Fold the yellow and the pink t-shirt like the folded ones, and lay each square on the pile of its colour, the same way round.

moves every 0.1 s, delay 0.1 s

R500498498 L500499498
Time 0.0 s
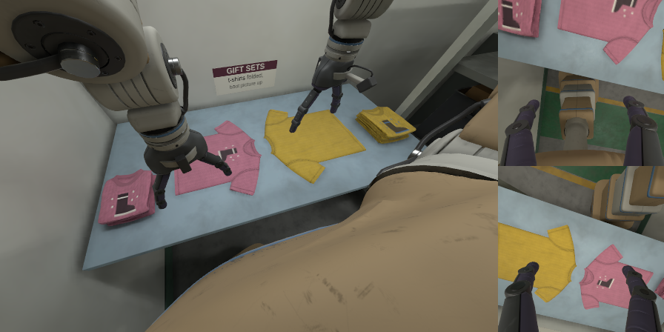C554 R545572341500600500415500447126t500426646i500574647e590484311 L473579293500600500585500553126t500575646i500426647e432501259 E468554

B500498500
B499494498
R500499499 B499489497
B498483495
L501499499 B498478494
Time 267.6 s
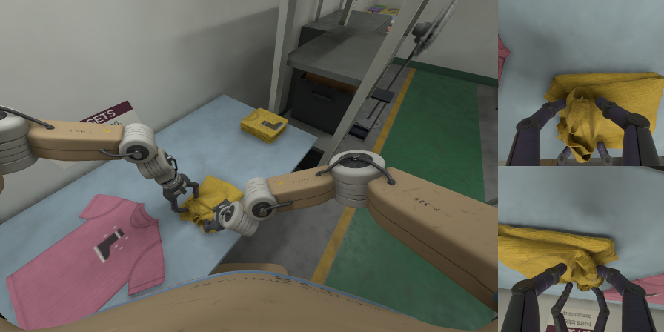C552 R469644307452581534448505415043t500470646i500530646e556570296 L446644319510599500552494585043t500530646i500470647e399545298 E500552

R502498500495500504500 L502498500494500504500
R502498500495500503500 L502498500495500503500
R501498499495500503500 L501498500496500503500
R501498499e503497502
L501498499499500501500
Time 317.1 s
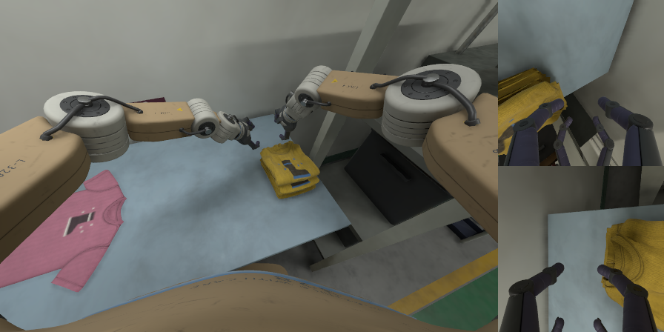C552 R532614388490583555530555422052t500465646i500533647e566536305 L507615379542566562470445578052t500535646i500466646e435545305 E500552

B475547513
B478543512
R503500498 B483535510
B488524507
B494512504
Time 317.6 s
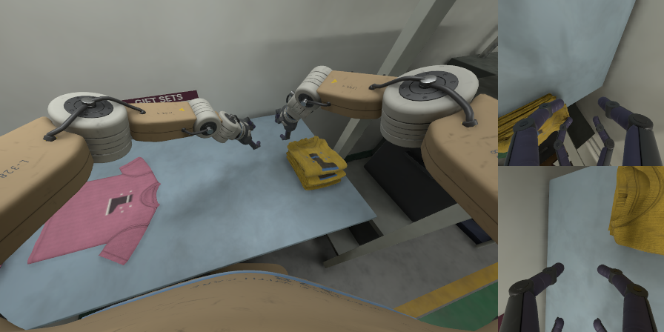C552 R534614389491583554530554422052t500465646i500533647e568537306 L509615380543566562470446578052t500535646i500466646e438546305 E500552

B498506502
B498510504
B496519507
B493528510
B491535513
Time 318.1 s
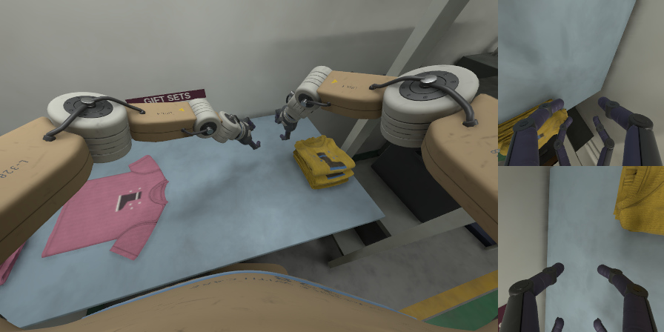C552 R533615389490583554530555422052t500465646i500533647e567537305 L507615379542566562471445578052t500535646i500466646e437546305 E500552

B490542517
B488548519
B487555521
B486558522
B484562524
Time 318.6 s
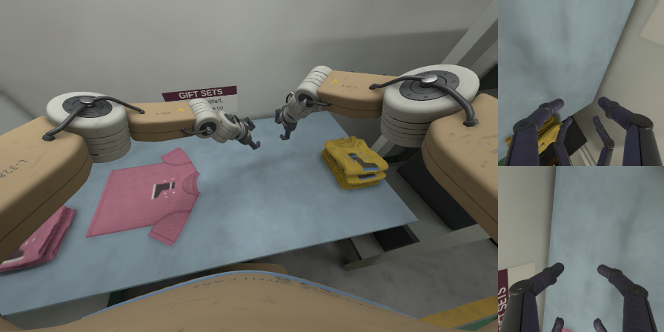C552 R533614389490583554530554422052t500465646i500533647e570536305 L508615379542566562470445578052t500535646i500466646e440546306 E500552

B483566526
B483568526
B483568526
B483568526
B484563524
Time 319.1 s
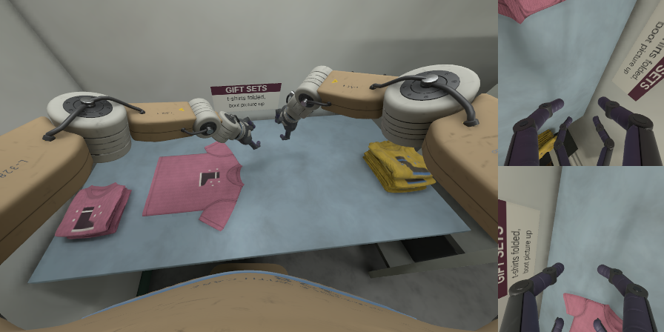C552 R533614389491583554530554422052t500465646i500533647e571536305 L508615379542566562470445578052t500535646i500466646e441546306 E500552

B485561523
B485558522
B487552520
B489546518
B490540516
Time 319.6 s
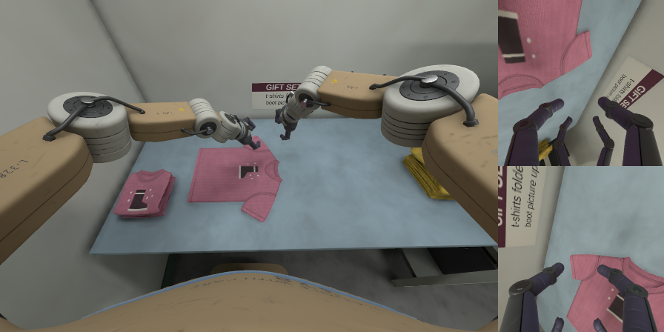C552 R533614389491583554530554422052t500465646i500533647e570537305 L508615380542566562470445578052t500535646i500466646e440546306 E500552

B492532513
B494524509
B496516506
B498508503
hold
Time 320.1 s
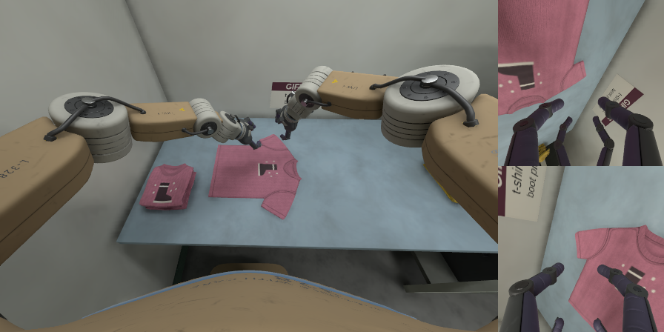C552 R534614389491583554530554422052t500465646i500533647e568537305 L508615380542566562470445578052t500535646i500466646e438546305 E500552

hold
hold
hold
R499498483497502500500t500504500i500496500 L489498489497501503500t500496500i500503500
R499499469494505500500t500505500i500495500 L479499480494503505500t500495500i500510500
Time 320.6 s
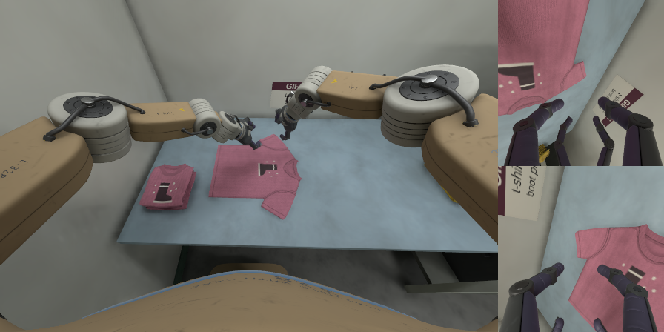C552 R533614388491584554529554421051t500466646i500533647e567537305 L508615379542567561471446579052t500535646i500466646e436546305 E500552

R498500464494506501500t500505500i500495500 L475499477492503506500t500495500i500505500
R498501464493506501500t500501500i500499500 L476500477492503507500t500495500i500505500
R499502465492506500500t500507499i500490498 L477502477491504507500t500498500
R499503467492506500500t500503500i500497500 L478503479491504507500t500493498i500511497
R498504467492506500500t500507498i500491498 L478503480492503507500t500497500i500503500
